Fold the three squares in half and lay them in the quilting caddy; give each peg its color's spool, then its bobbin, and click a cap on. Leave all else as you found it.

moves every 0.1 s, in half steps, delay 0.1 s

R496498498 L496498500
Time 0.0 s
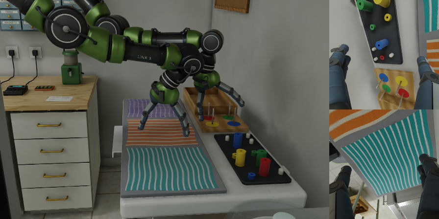C521 R505603486500600500597500477126t500425646i512574647m488574647e441524461 L553596513546588489415548520126t500575645i512426647m488426647e458533535

B503497504
B509488516
B518476532
B527465546
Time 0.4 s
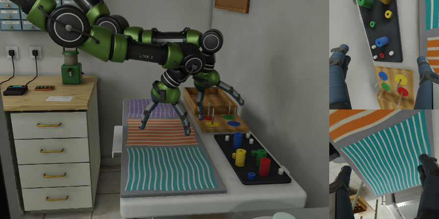C521 R507603488500600499598500480126t500425646i512574647m488574647e443523460 L554596516547588490414548517126t500575645i512426647m488426647e458533535

R501500490 B534458556
B538454561
B539453563
L498498504 B536456560
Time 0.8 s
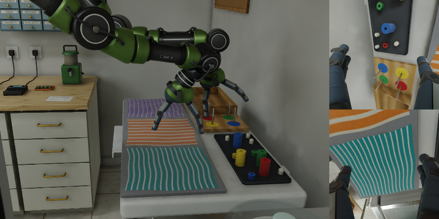C521 R518603489500600500600500496126t500425646i512574647m488574647e458523454 L560596525548588498412548503126t500575645i512426647m488426647e462533530

B531462554
B524470542
B516480527
B506492511
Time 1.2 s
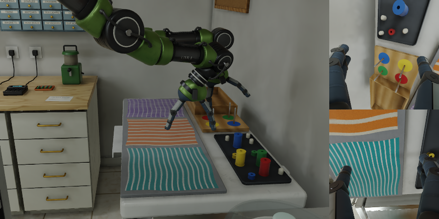C521 R527603495500600500599500511126t500425646i512574647m488574647e474524450 L564596536547588505413548490126t500575645i512426647m488426647e465533526

hold
hold
hold
hold
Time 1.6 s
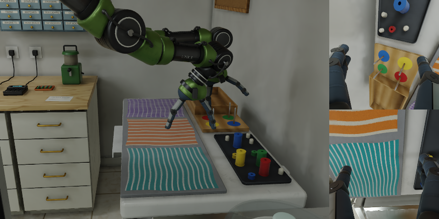C521 R527603496500600500599500512126t500425646i512574647m488574647e475524450 L563596538548588505413548489126t500575645i512426647m488426647e466534526

hold
hold
hold
hold
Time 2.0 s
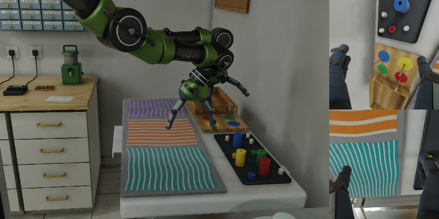C521 R528603496500600500599500512126t500425646i512574647m488574647e476523450 L564596537547588506413548489126t500575645i512426647m488426647e466533526

hold
hold
hold
hold
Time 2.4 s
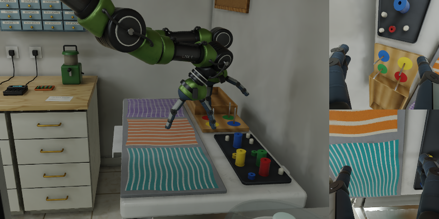C521 R527603496500600500599500512126t500425646i512574647m488574647e476523450 L563596537547588505413548489126t500575645i512426647m488426647e466533526

R511498491502496494500t500501500i500499500m500499500 L498496496502506498500t500499500i500501500m500501500
R523498483507492490500i500499500m500499500 L498492496504512496500
R533498476509488486500t500505502i500497501m500497501 L498490494506516494500t500495502i500504502m500504502
R538498472509486484500t500501500i500501500m500501500 L498488494506520494500t500499500i500501500m500501500
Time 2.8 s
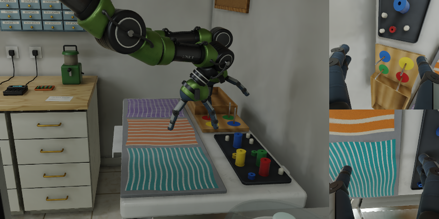C521 R530603495503600502599497515126t500426646i512573647m488573647e476524449 L564595537549587505413549493126t500574646i512427647m488427647e466534525

R540496470509486482500t500505501i500496501m500496501 L498488494508522492500t500495502i500504501m500504501
R542496470509484480500t500500499i500499499m500499499 L498488494508524492500t500500499i500501499m500501499
R544494468509482480500t500506502i500494502m500494502 L498488492508524492500t500493502i500504501m500504501
R544492466507480478500t500499499i500499499m500499499 L497486490508524494500t500500499i500500499m500500499
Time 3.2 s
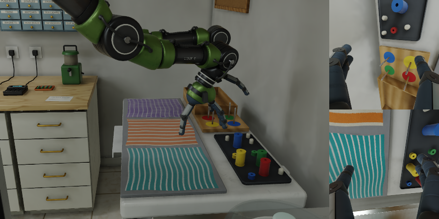C521 R537603490513599508596486523123t500430646i512570647m488570647e475527445 L564594536553585502415552507123t500571647i512430647m488430647e463536525

R542490462507480478500t500505501i500497501m500497501 L495486490510526495500t500495501i500505501m500505501
R542488460507478478500t500499499i500500499m500500499 L495484488510528493500t500501498i500500499m500500499
R540486458505478478500t500506501i500496501m500496501 L493484486510530493500t500495501i500504501m500504501
R538484458505476478500t500499499i500499499m500499499 L491484483510530495500t500501499i500500499m500500499
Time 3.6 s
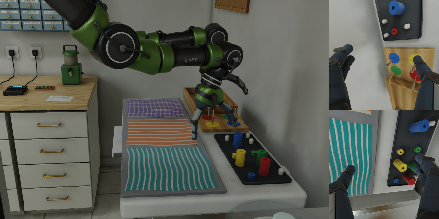C521 R545601485523596514591474533118t500432647i512567648m488567648e473531441 L564592535556583498419555522117t500567647i512433647m488433647e461538524

R534484458503474478500t500506501i500496501m500496501 L491484483510532495500t500495501i500504501m500504501
R532482458501474478500t500499499i500500499m500500499 L489484483512532495500t500501499i500500499m500500499
R530480456501472478500t500504500i500498500m500498500 L487484483512534495500t500494501i500504501m500504501
R526478455499470480500t500511502i500491502m500491502 L485482481512534497500t500501499i500500499m500500499
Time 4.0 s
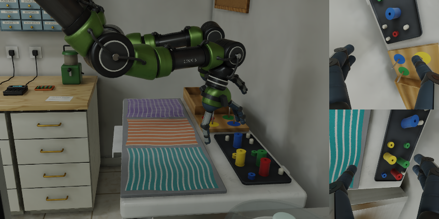C521 R552599478532593520581462545112t500435647i512565648m488565648e471535436 L563589532557582493427555540112t500565647i512435647m488435647e457540522

R522476455499470480500t500500499i500500499m500500499 L483484479512534497500t500494501i500505501m500505501
R518476457497468480500t500508501i500493501m500493501 L481484479512536497500t500501499i500500499m500500499
R514476457497468482500t500495498i500503498m500503498 L479482477514536497500t500496500i500503500m500503500
R508474458497466482500t500504500i500498500m500498500 L477482477514538499500t500487501i500510501m500510501
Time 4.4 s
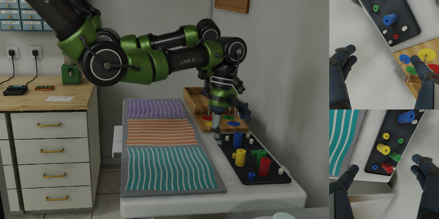C521 R556595471538589526566454559101t500441647i512560648m488560648e468539432 L560587529557581487438553558107t500562647i512438647m488438647e454543521

R504474460495466484500t500496498i500502498m500502498 L475482475514538499500t500498500i500501500m500501500
R500474462495464484500t500505500i500496500m500496500 L473484475514538499500t500490501i500509501m500509501
R494474466493462486500t500498499i500500499m500500499 L471486474514538501500t500506498i500497499m500497499
R490474469493462488500t500506501i500496501m500496501 L471484474514538501500t500504498i500499498m500499498
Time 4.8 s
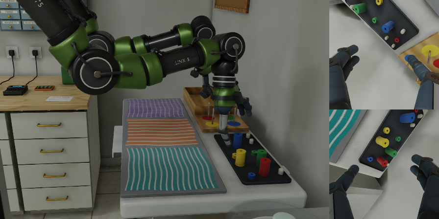C521 R557591465540586532548450572100t500442646i512559647m488559647e464543428 L556584525554582482453548574092t500554647i512444648m488444648e450546519

R485474473493460488500t500498500i500501500m500501500 L469486474514538501500t500501499i500499499m500499499
R481476477493460490500t500505500i500495500m500495500 L467484472514540501500t500501499i500500499m500500499
R475476481493458490500t500499499i500499499m500499499 L465486472512540503500t500495500i500503500m500503500
R473478483492458492500t500506500i500495500m500495500 L463486472514540503500t500499500i500502500m500502500
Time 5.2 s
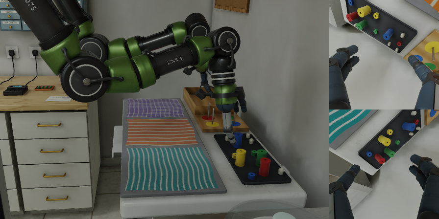C521 R555587460538584538527451583095t500444647i512556647m488556647e459546424 L551582520548584477471541587096t500557646i512443647m488443647e445548518

R469478488492456492500t500499499i500499500m500499500 L463486472514540503500t500494500i500505500m500505500
R464480492492456494500t500508500i500493500m500493500 L461488472514542503500t500499500i500502500m500502500
R460480496492454494500t500499500i500499500m500499500 L461486472512542503500t500495500i500504500m500504500
R458480498492454496500t500506500i500495500m500495500 L459488472512542505500t500501500i500501500m500501500
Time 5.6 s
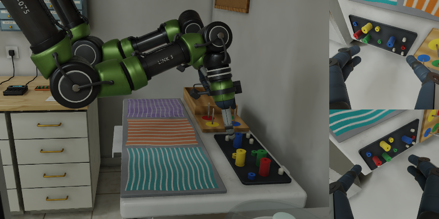C521 R550583459531585543503454589087t500448646i512552647m488552647e454549422 L545580515541587473492533594089t500553646i512447647m488447647e441550517

R458480498492452496500t500498500i500501500m500501500 L459488472512542505500t500497500i500503500m500503500
R456482498492452496500t500501500i500499500m500499500 L459488474514542505500t500501500i500501500m500501500
R456484496490452493500t500503500i500497500m500497500 L459488474514542505500t500495500i500503500m500503500
R454484496490454493500t500502500i500498500m500498500 L459488474514540505500t500498500
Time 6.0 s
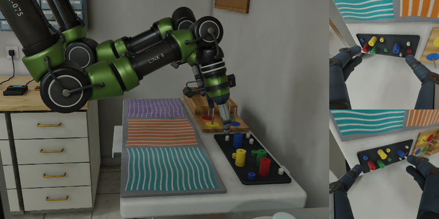C521 R543580458521586546477458588086t500449646i512551647m488551647e450551420 L538578511531590470514526595085t500552646i512449647m488449647e437551516

R454484494488454495500t500508500i500493500m500493500 L459488474514540503500t500493500i500506500m500506500
R456482492488454495500t500501500i500498500m500498500 L457490476514540503500t500499500i500503500m500503500
R456484490486454495500t500506499i500495500m500495500 L457488476514542503500t500494500i500505500m500505500
R458484490486454493500t500499500i500500499m500500499 L459488478514542505500t500500499i500501500m500501500
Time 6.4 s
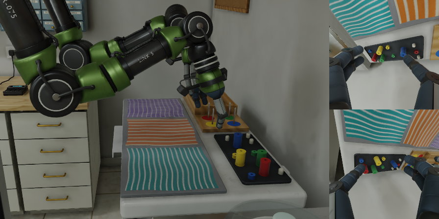C521 R535578457511589545453465581076t500454646i512546647m488546647e445553419 L532577506523593472536519591077t500547646i512453647m488453647e433553515

R458486490484456493500i500499500m500499500 L459490480514540505500
R460486490484456493500t500500499 L461488480514540505500t500499500i500501500m500501500
R460486490484456493500t500500499i500499500m500499500 L461488480514540503500t500500501
R460486490484456495500t500502500i500497500m500497500 L463490482512540503500t500499500
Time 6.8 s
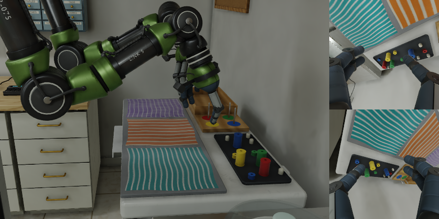C521 R529576455504592539432474568074t500454646i512546647m488546647e441554418 L525575503514596475556513582074t500546645i512455647m488455647e430554514

R462486490484458495500t500505500i500495500m500495500 L465490482512538503500t500495500i500504500m500504500
R464488490484458495500t500503500i500497500m500497500 L465490482512538503500t500497500i500503500m500503500
R466488490484460493500t500507500i500495500m500495500 L467488484514538503500t500492500i500507500m500507500
R468488490484460493500t500501500i500499500m500499500 L467490484514536501500t500499500i500502500m500502500
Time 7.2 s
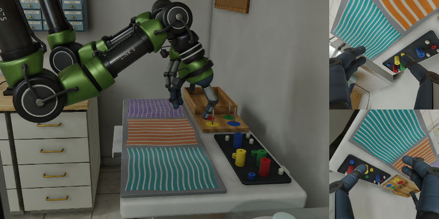C521 R523574453498595530416482551067t500458645i512542647m488542647e437555417 L519573500507598480573509568068t500542646i512457647m488457647e426555514

R470488490484462493500i500499500m500499500 L469488484512536501500t500495500i500504500m500504500
R472490491484462493500t500499500i500499500m500499500 L471490484512534501500t500501500i500501500m500501500
R474488493484462493500 L473490485512534501500
R476490495484464495500 L475490487512534501500t500501500i500501500m500501500
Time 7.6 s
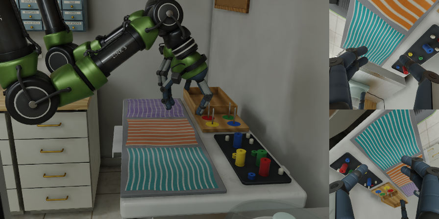C521 R518572451497598521406490533064t500459645i512540647m488540647e433556416 L514572498503599486585505552061t500539646i512461647m488461647e423556513

R478490495486466495500t500505500i500497500m500497500 L475490487510532501500
R480490497486466495500t500502500i500498500m500498500 L477490487510530501500t500499500
R480490497486468493500t500507499i500495499m500495499 L477492487510530501500t500495500i500503500m500503500
R482490499486470493500t500501500i500499500m500499500 L479492489510528501500t500498500i500502500m500502500
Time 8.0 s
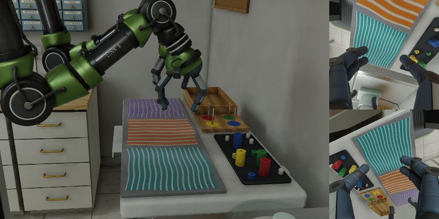C521 R515570450496599511401495513059t500462645i512538647m488538647e431557415 L510570495501600493594502535061t500539646i512461647m488461647e421556513

R482492499488472493500i500499500m500499500 L481492489508526500500t500494499i500505499m500505499
R484492499488472495500 L483492489508526500500t500499500i500501500m500501500
R486492499490474495500i500499500m500499500 L485492489506524498500t500501500
R488492499490476495500 L486494491506522498500
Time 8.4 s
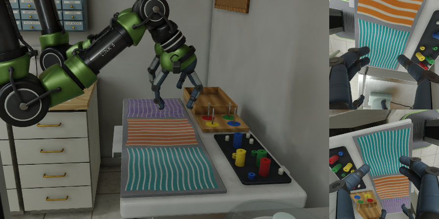C521 R512569450498600504400499497057t500463645i512537646m488537646e429557414 L507569494500600498598501520053t500535645i512465646m488465646e419556513

L490494493
L492496496502508500500
L496498498
R498498500500498500500
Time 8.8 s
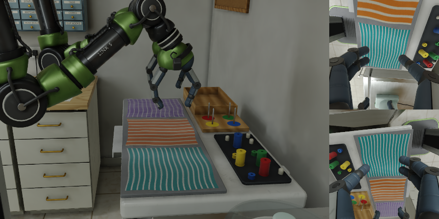C521 R511568450500600500401500488056t500463645i512536646m488536646e427557414 L506568493500600500599500512056t500537645i512464647m488464647e418557513

hold
hold
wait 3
R496498500 L494498500
hold
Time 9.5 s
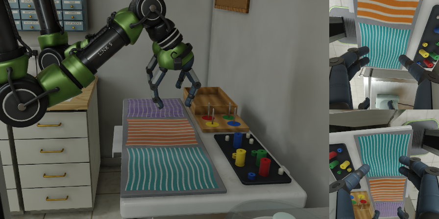C521 R511568450500600500401500488056t500463645i512536646m488536646e428557414 L506568493500600500599500512056t500537645i512464647m488464647e418557513

hold
hold
hold
R496502500 L498502500
R496512500e502512500 L498512500e502512500
